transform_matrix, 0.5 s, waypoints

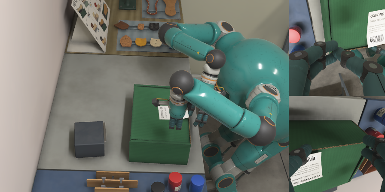R 364 234 142, 32 33 -89, 0 94 35, 80, tips 0 -49 146, 12 48 147, -12 48 146. L 473 329 230, -9 -24 -97, -32 -91 26, 0, tips 0 3 144, 12 -6 146, -12 -7 146. Base. Camera 833 1269 1231, -19 -72 -67, -98 21 5
right matrix: -0.947 0.001 0.320 0.364 0.114 0.936 0.333 0.234 -0.299 0.352 -0.887 0.142; gripper: 0.080; thumb: 0.000 -0.049 0.146; index: 0.012 0.048 0.147; middle: -0.012 0.048 0.146
left matrix: 0.944 -0.317 -0.087 0.473 -0.329 -0.913 -0.241 0.329 -0.003 0.257 -0.966 0.230; gripper: 0.000; thumb: 0.000 0.003 0.144; index: 0.012 -0.006 0.146; middle: -0.012 -0.007 0.146
base: 0.000 0.000 0.000

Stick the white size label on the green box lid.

right matrix: -0.919 0.180 0.350 0.357 0.310 0.879 0.362 0.229 -0.243 0.441 -0.864 0.145; gripper: 0.040; thumb: 0.000 -0.028 0.146; index: 0.012 0.026 0.147; middle: -0.012 0.026 0.146
left thumb: 0.000 0.002 0.144; index: 0.012 -0.005 0.146; middle: -0.012 -0.005 0.145
